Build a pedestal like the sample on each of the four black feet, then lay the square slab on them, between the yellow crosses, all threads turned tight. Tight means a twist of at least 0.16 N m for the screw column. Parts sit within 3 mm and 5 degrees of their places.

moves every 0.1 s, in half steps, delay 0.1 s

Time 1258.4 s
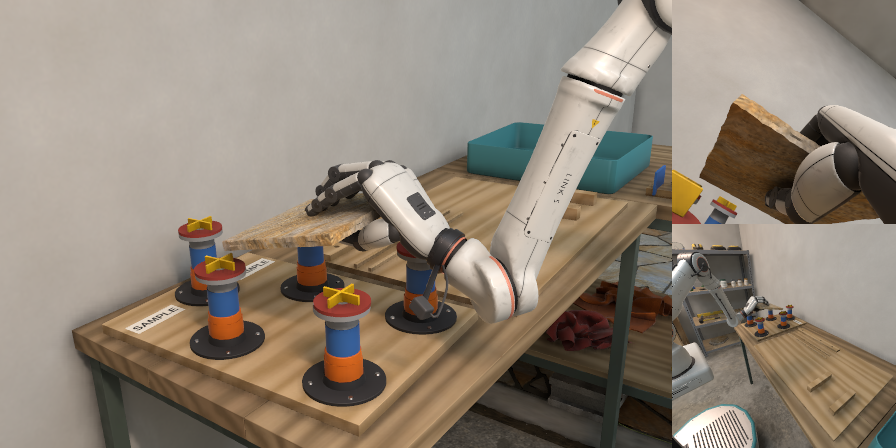C520 R492583489421524557480403514011t521536677i529567676m506569675r483570671l461573655e600508456

hold
R505490502
R507488501
hold
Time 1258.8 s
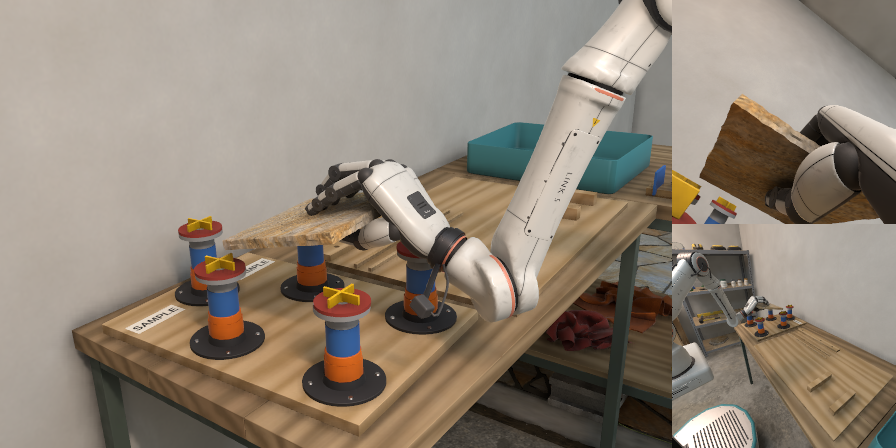C520 R492582489422524557480403514011t521536677i529567676m506569675r483570671l461573655e601507456

R504490500
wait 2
R504492498498498501500
R504496496
R505500493497496504500
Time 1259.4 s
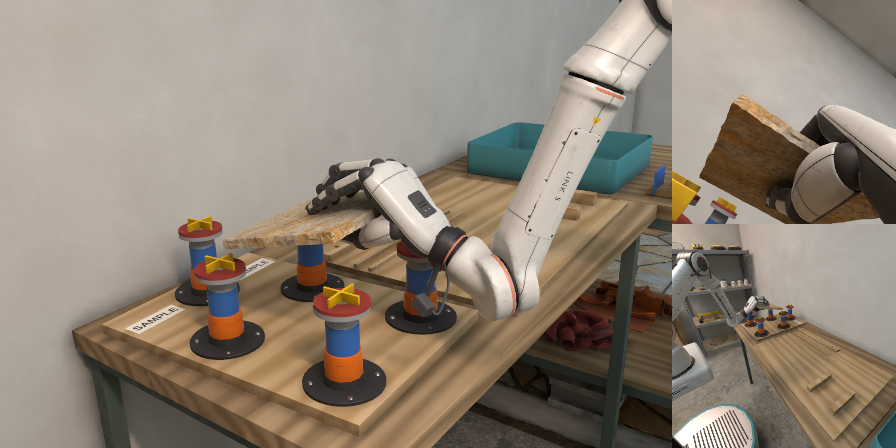C520 R492583489421524556480403515011t521536677i529567676m506569675r483570671l461573655e601507456

R505500493497496504500
R504498494496496502500
R504498498
R504502500
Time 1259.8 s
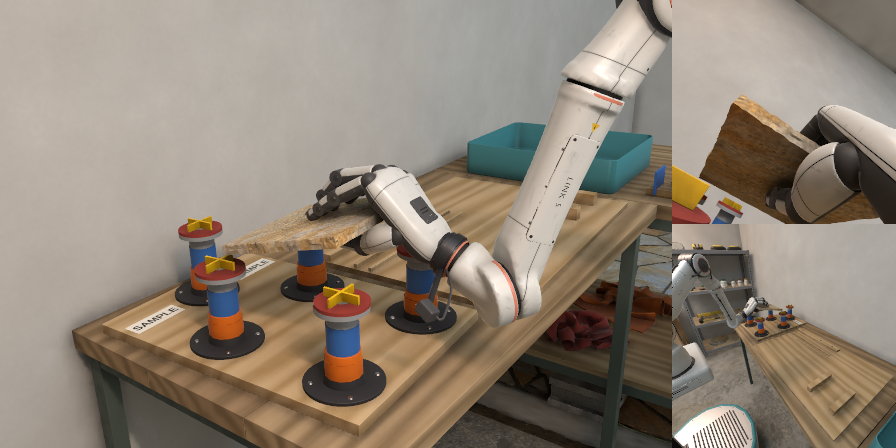C520 R492585487419524553482403516011t521536677i529567676m506569675r483570671l461573655e600509456

R504502500
R504502498
R504500500
R504500500
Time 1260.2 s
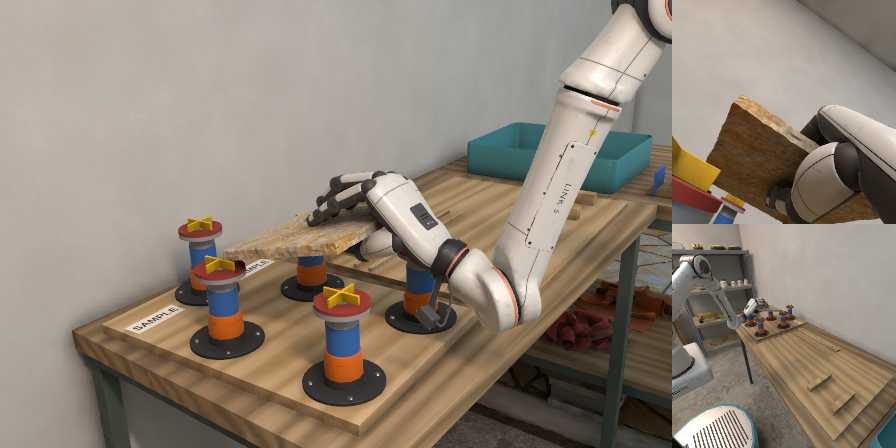C520 R492587487419524553481403516011t521536677i529567676m506569675r483570671l461573655e598511456

R503500501
R504502500
R504502500
R504502500
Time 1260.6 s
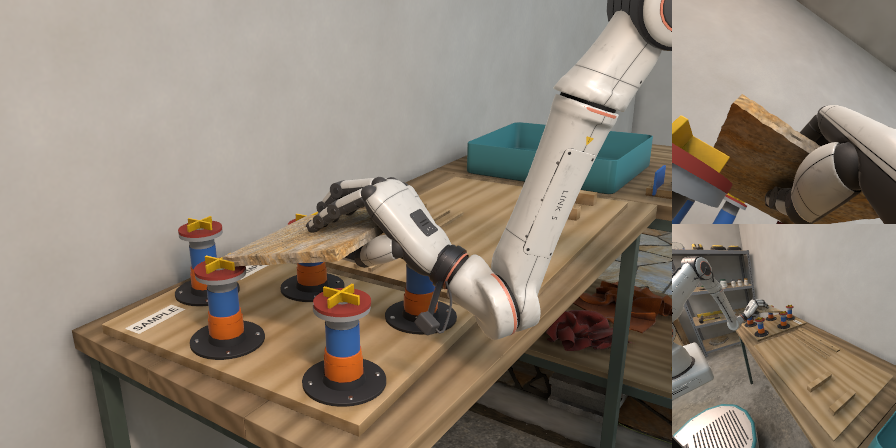C520 R492589487419524554482403516011t521536677i529567676m506569675r483570671l461573655e597512456

R504502500
R504502500
R503490501i499488495m500498499
hold
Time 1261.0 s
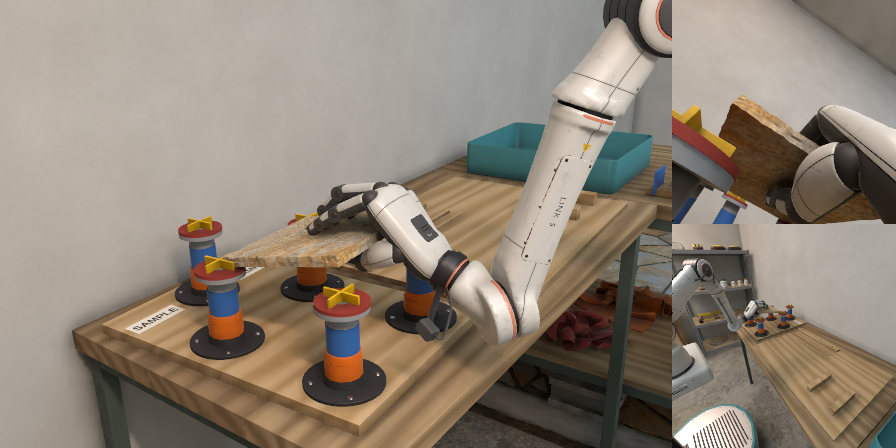C520 R492590487419523554483403515011t521537677i530568677m506570675r482570671l461573655e596514456

hold
hold
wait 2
R504498500t502521495i499493497m500499500r500499500
Rt500504500i500499500m500499500r500499500
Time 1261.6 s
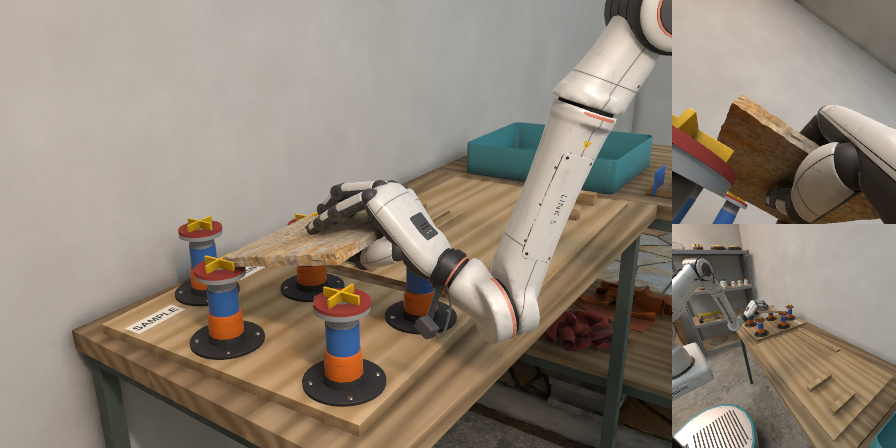C520 R492590488419523554482403516011t521537677i530567677m506570675r482570671l461573655e597513456

R506496499t500499500i500501500m500501500r500501500l500501500
R506496499t500499500i500502500m500502500r500502500l500502500
R506500499t500499499m500503500r500503500l500503500
R506506499t501500499i501506501m500503500r500504500l500503500
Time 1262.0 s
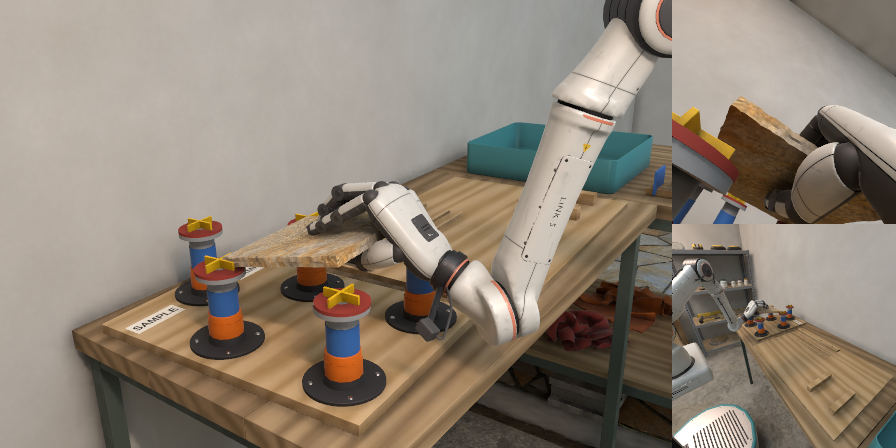C520 R492590487419522554483402514015t520532678i530567677m506571675r482571671l461574655e596514456

R506508499t501499499i501514500m500512501r500510500l500510500
R505508502t501497499i502530498m500514500r500520501l500516500
R504506500t501492500i499534497m500518502r500524501l499521501
R504504500t501488499i499521500m500521502l500522501
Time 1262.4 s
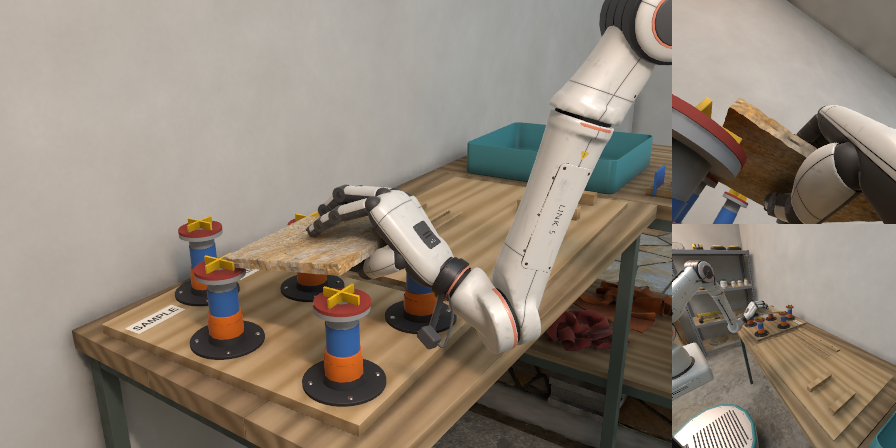C520 R493592487418522554484402514035t521528676i531586676m506584675r482586672l461587655e595516455

R503502501t501490499i499512502m500517502r500513500l500517500
R504498503t501494500i500503502m499512501r500508500
Rt500499500
Rt500502500
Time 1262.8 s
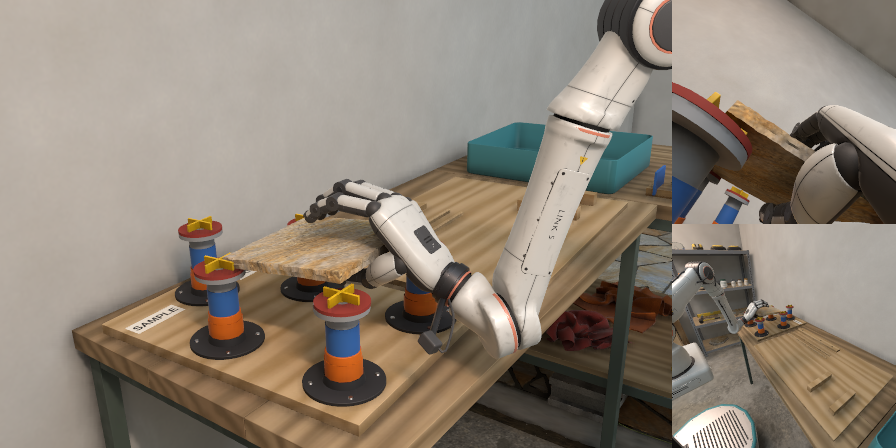C520 R493594486418522554483402514068t522515676i530604678m506604678r482604672l461608655e595517455

Rt500505500
Rt500505501
R503496501t500506501
R503500501t500506501
R503504501t500506501
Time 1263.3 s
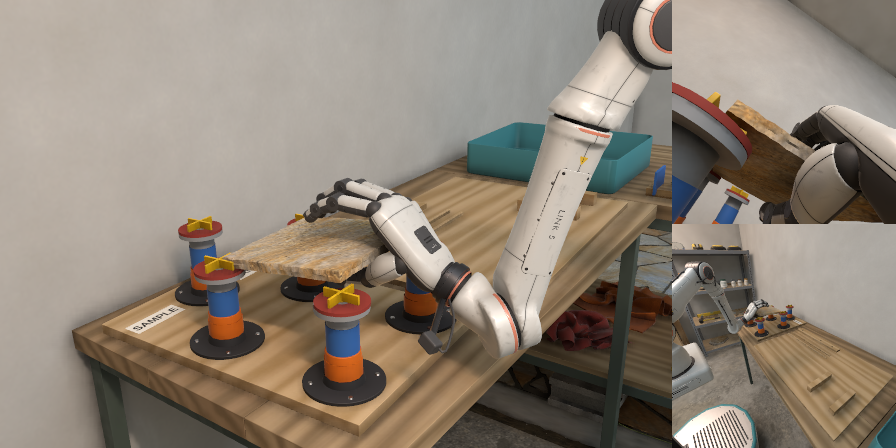C520 R493594486419522554483402514064t522519676i530604678m505604678r482605672l461608655e594517455

R503506501
R503504501t500504500
R503504501
R503506501t499503500
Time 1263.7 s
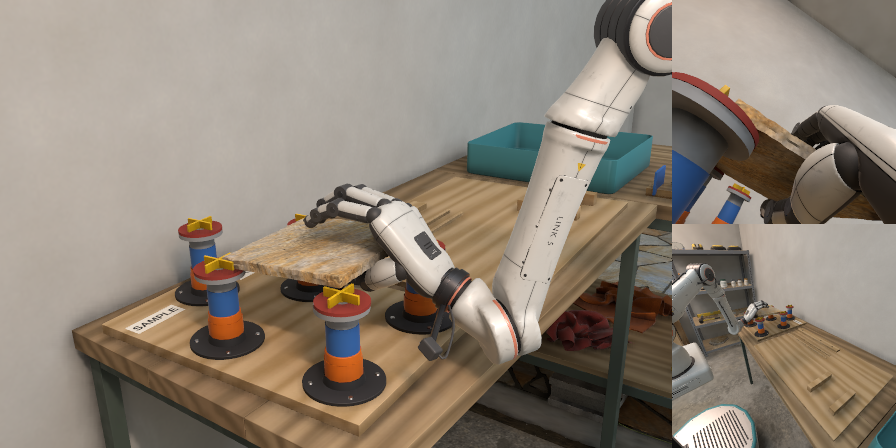C520 R493596486419522554483402514060t522523677i530604678m505604678r482605672l461608655e593519455

R503506501
R503504501
R503504501
R503504501t500501500
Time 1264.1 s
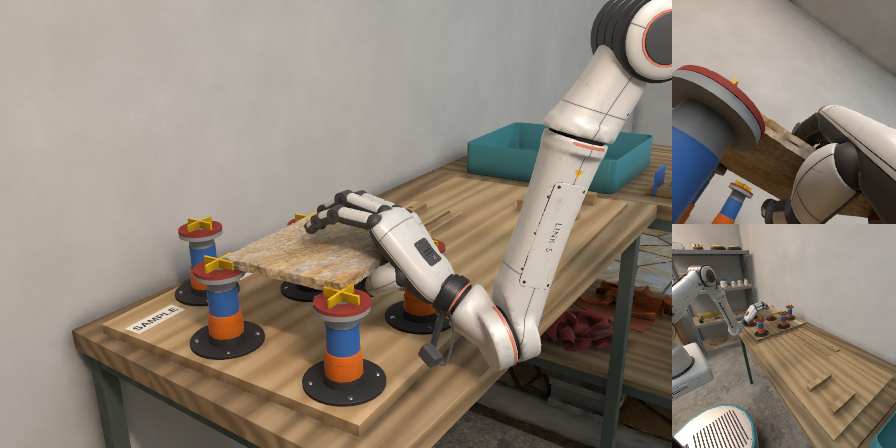C520 R493599486419522554483402514060t521523677i530604678m505604678r482605672l461608655e592521455

R503504501
R505504502
R507504501t501501500
R508504498
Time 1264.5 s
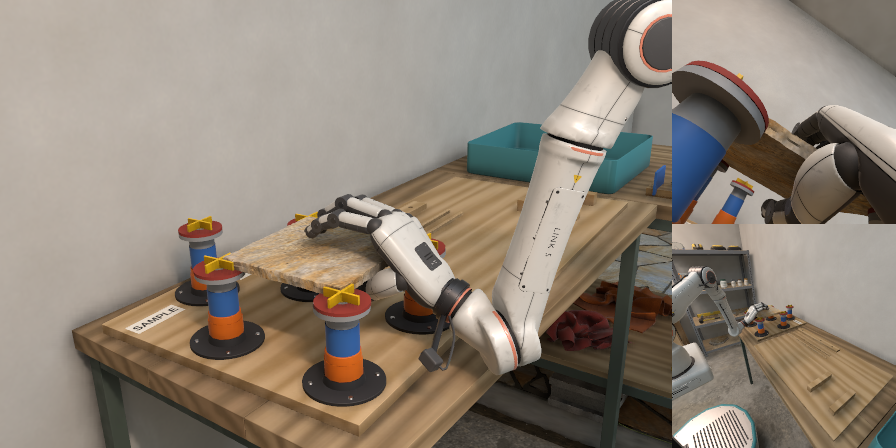C520 R494600486419523554483403515060t521523677i530604678m505604678r482605672l461608655e592522454

R509504496
R509504496
R508502498t500501500
Rt500502500
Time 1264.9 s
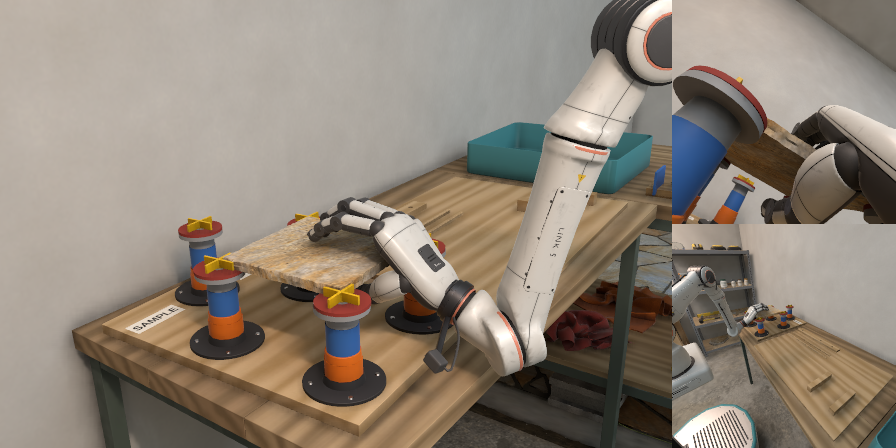C520 R495601485419524553482403516060t521523677i530604678m505604678r482605672l461608655e592521454

Rt500504500
Rt500504500
Rt500504500
hold
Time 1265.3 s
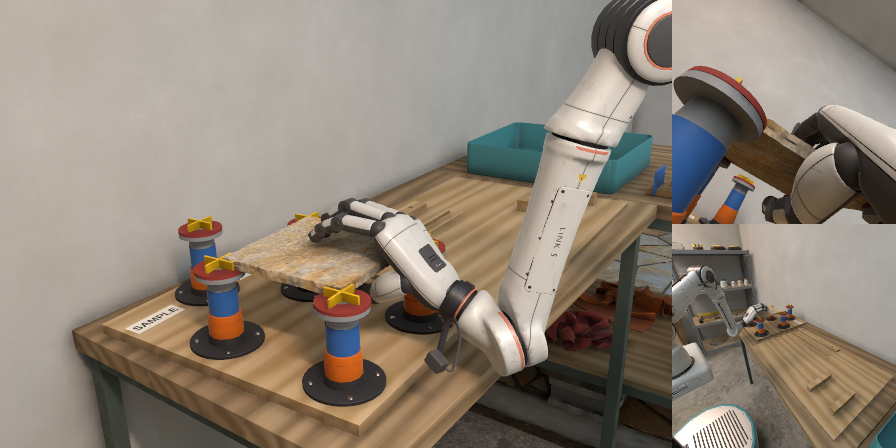C520 R495601485419524553481403516056t521527677i530604678m505604678r482605672l461608655e592521453

R511498495502502499500
R523496484504504496500
R539494474504502494500
R551490468499502494500
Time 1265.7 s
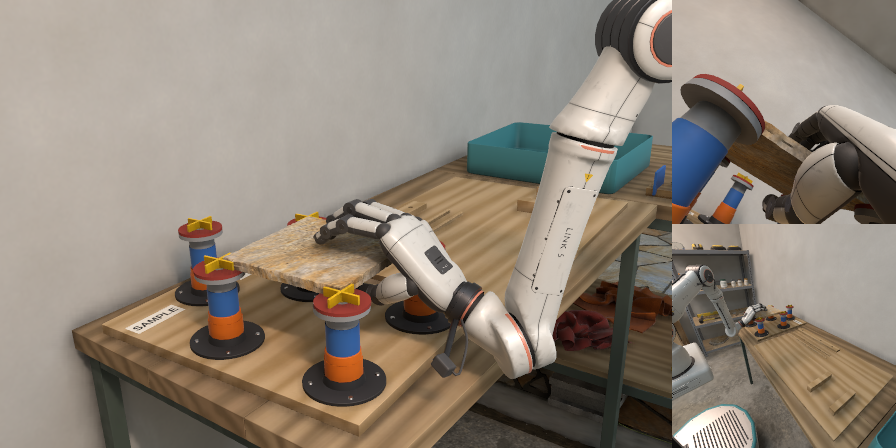C520 R499601482421526555479403514055t522528677i530604678m505604678r482605672l461608655e594519451

R562484458497500495500
R568476453495500494500
R571462454493502490500
R567446456492502488500
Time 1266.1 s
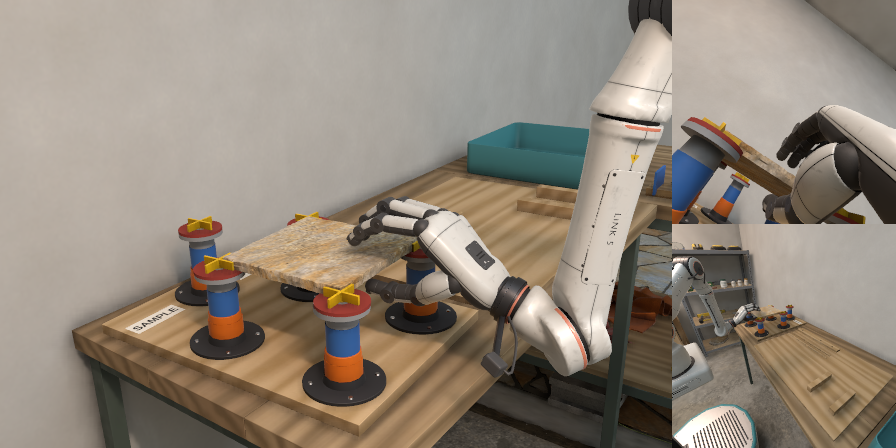C520 R513597472422532554473405518055t521528677i530604678m505604678r482605672l461608655e603508443

R561432461491500487500
R551424468491500487500
R539422476489502487500
R527426482490502489500
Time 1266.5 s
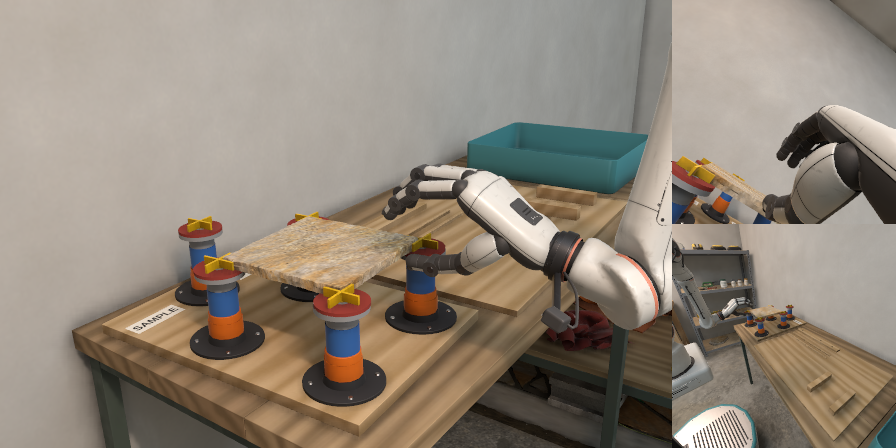C520 R525582464426543552464410525055t521528677i530604678m505605678r482605672l461608655e623488442

R519436488493500490500
R514450493496500491500
R508468498
R504486498
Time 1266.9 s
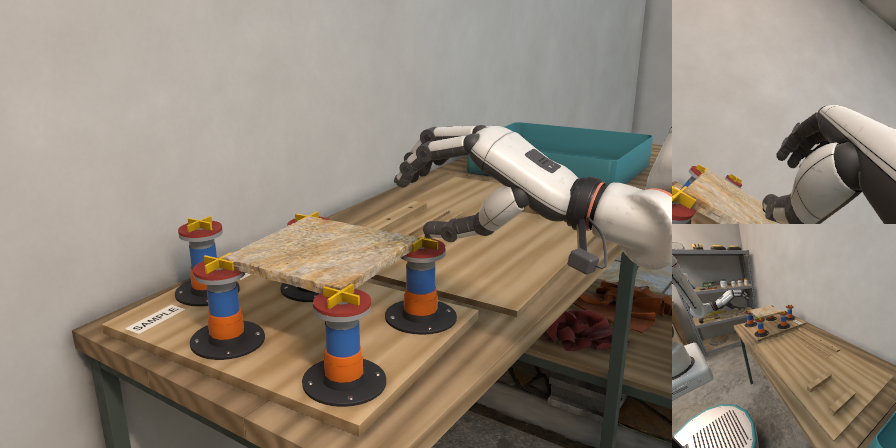C520 R528571462429550550459413528055t521528677i530604678m505605678r482605672l461608655e638479447

hold
R501498502
hold
hold
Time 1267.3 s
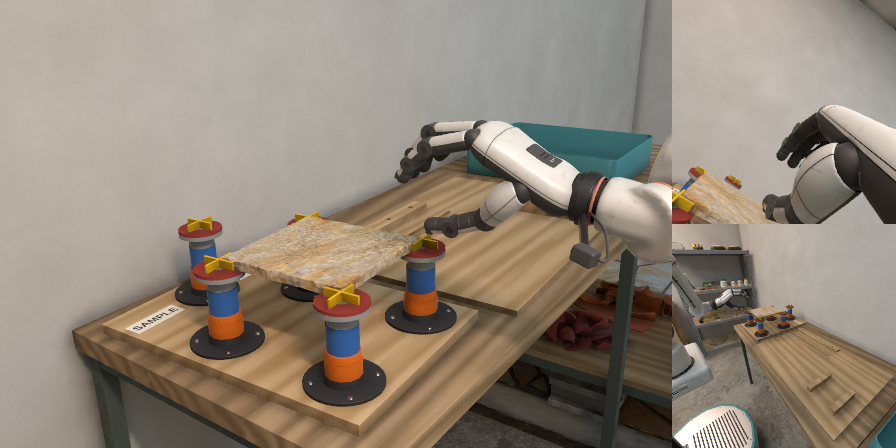C520 R528571462429550550459413528055t521528677i530604678m505605678r482605672l461608655e638479447

hold
R501500502
hold
hold
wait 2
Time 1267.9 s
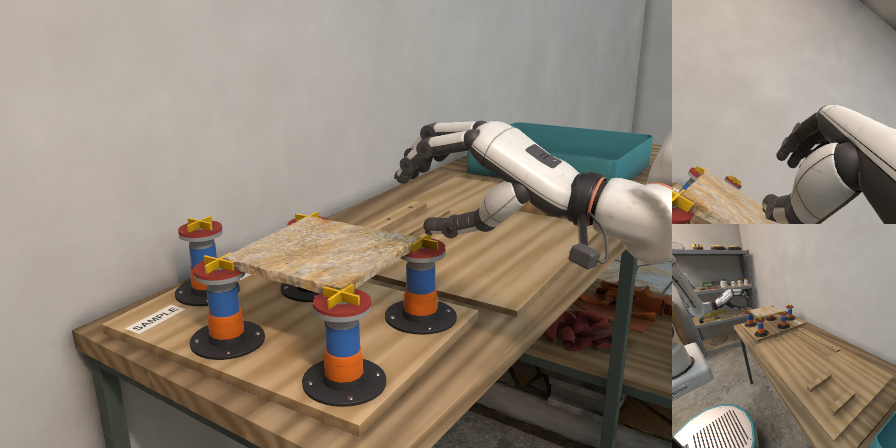C520 R528571462429549550459413528055t521528677i530604678m505605678r482605672l461608655e638479447

hold
hold
hold
hold
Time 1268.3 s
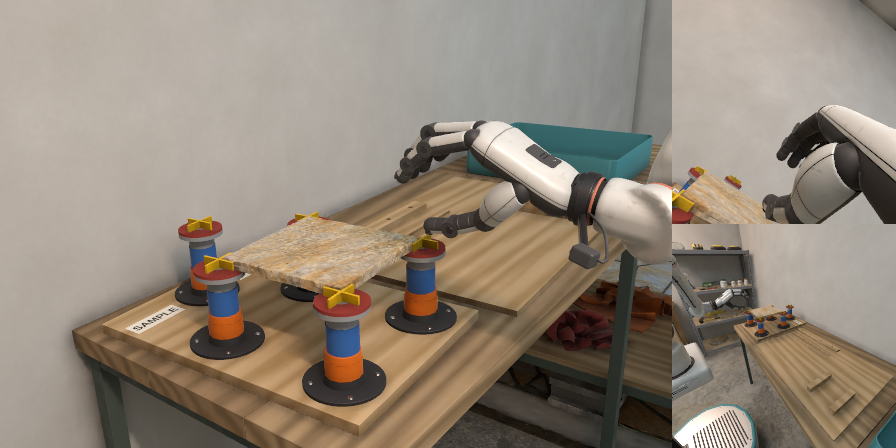C520 R528571462429549550459413528055t521528677i530604678m505605678r482605672l461608655e638479447

hold
hold
hold
hold
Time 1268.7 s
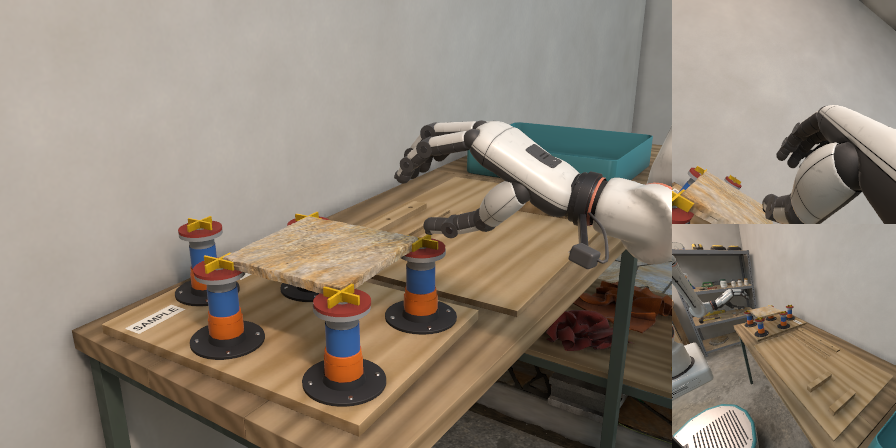C520 R528571462429549550459413528055t521528677i530604678m505605678r482605672l461608655e638479447

done
